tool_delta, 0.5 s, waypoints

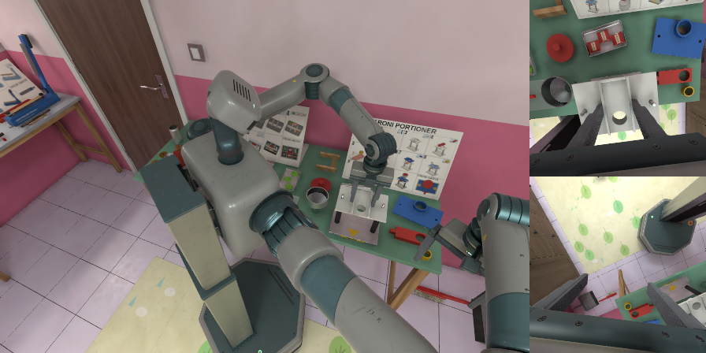R 391 670 266, 0 100 0, -56 0 83, 128. L 306 800 611, 0 100 0, 93 0 -36, 61. Base. Camera 987, -5 73 69, 100 7 0

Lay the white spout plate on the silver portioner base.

R500500500500500500500 L500500514500500500490 B500500500
